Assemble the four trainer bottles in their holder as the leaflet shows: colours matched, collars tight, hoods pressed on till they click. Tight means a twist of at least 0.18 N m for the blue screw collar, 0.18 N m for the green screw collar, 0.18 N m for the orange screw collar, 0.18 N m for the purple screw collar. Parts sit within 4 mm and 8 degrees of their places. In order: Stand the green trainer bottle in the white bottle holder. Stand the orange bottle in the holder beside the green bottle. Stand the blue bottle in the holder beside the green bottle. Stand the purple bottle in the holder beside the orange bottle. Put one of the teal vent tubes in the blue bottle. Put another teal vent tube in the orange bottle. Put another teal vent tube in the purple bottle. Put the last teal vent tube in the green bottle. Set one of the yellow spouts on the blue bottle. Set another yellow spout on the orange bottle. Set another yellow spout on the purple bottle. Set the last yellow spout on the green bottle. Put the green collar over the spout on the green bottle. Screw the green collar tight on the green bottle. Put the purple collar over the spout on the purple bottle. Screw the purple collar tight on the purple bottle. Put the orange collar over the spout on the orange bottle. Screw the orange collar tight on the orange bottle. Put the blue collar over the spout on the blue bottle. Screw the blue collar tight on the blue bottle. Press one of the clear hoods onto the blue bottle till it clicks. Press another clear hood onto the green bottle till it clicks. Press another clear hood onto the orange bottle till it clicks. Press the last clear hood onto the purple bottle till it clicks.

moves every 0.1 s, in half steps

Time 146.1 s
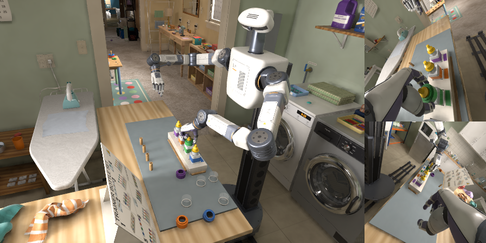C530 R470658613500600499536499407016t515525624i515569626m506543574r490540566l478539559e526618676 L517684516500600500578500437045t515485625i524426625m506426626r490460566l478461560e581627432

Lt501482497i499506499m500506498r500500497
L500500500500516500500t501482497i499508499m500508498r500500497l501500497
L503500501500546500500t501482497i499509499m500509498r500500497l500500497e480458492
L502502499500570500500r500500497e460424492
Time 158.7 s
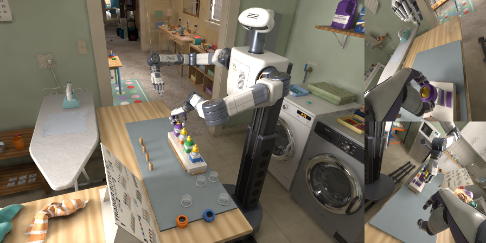C530 R470658612500600499536499407016t515525624i515569626m506543574r490540566l478539559e526617676 L502683556499600497580499439042t516483625i524426625m506427625r490457555l478458551e539610465

L500502500502576499500
L503502501502566499500
L500502500502562499500
L497502499500556500500e490472516
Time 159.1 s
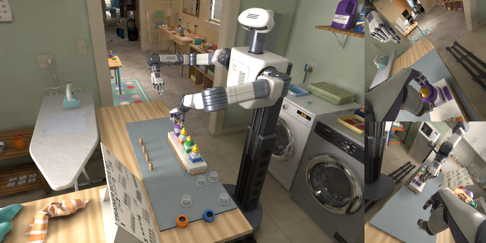C530 R470658613500600499536499407016t515525624i515569626m506543574r490540566l478539559e526618676 L502683556498600498541499409042t515483625i524426625m506427625r490457555l478458551e537596466

L497502499501552502500e505534493
L500502500500550500500e514578484
L500502500502552499500e514590493
L500502500500570500500e514608513
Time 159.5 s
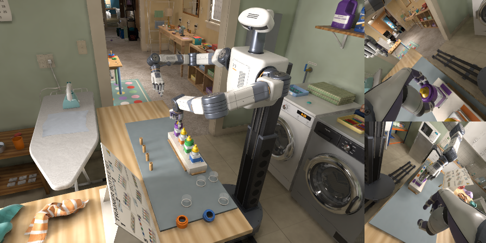C530 R470658612500600499536499407016t515525624i515569626m506543574r490540566l478539559e526617676 L502683556497600499507499400042t515483625i524426625m506427625r490457555l478458551e538607465

L500502500500588500500
L500504500500602500500
L501502502500612500500
L501502502500614500500e468520607
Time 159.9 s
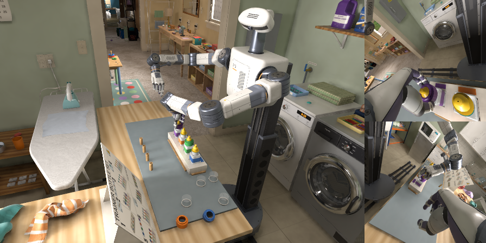C530 R470658613500600499536499407016t515525624i515569626m506543574r490540566l478539559e526617676 L502683556497600501443499418042t516483625i524426626m506427625r490457555l478458551e536619476

L500502500499614498500t499483497m501508498
L500502500497586499500t500492499i500503499m500504499
L501502502497548499500t500501500i500499500m500499500
L500502500t500503500i500497500m499498500
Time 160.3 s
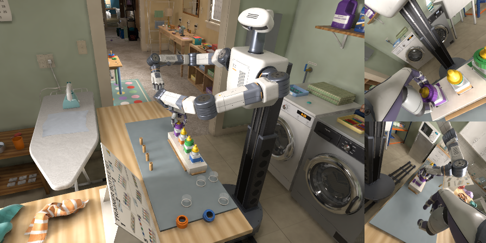C530 R470658613500600499536499407016t515525624i515569626m506543574r490540566l478539559e526617676 L502683556499600503407500463044t516485625i524426625m506427625r490457555l478458551e532620492

Lt500504500i500495500m500495500
L499500498497472499500t499506500i500492500m500491500r500501502l500501501
L497498499495430498500t499504500r500502506l501502505
L497498499495400498500t499501500r500501504l501501504e526510407
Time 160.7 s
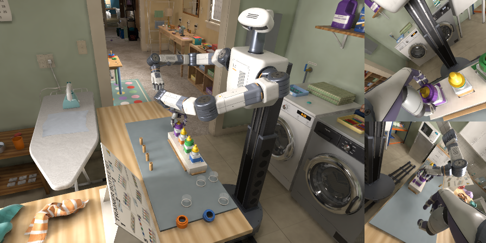C530 R470658613500600499536499407016t515525624i515569626m506543574r490540566l478539559e526617676 L502683556499600500416500445057t515490625i524418625m506418625r490459558l478460553e534621488

L499498498499392498500i500499500r500501507l501502504
L501498497500390500500t500499500m501500500l501502503
L500500500501390502500r500501505l501501503e536494409
L501498502501398502500r500500502
